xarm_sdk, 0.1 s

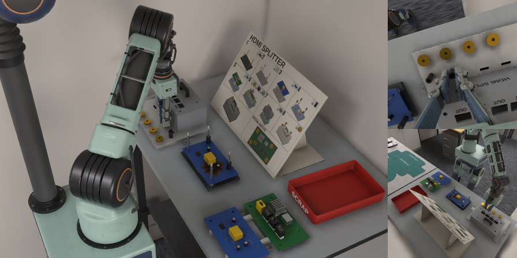R 369 464 898, 0 0 -100, 1 100 0, 13. Base. Camera -137 -770 1970, 34 69 -64, 89 -45 0
arm.set_servo_cartesian([369.5, 464.0, 898.5, 179.9, 0.1, 179.3])
arm.set_gripper_position(80)
base.move(0.0, 0.0, 0.0)

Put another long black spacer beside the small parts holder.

arm.set_servo_cartesian([369.3, 464.0, 889.9, 179.6, 0.2, 179.3])
arm.set_gripper_position(57)
base.move(-0.1, -0.1, 0.0)
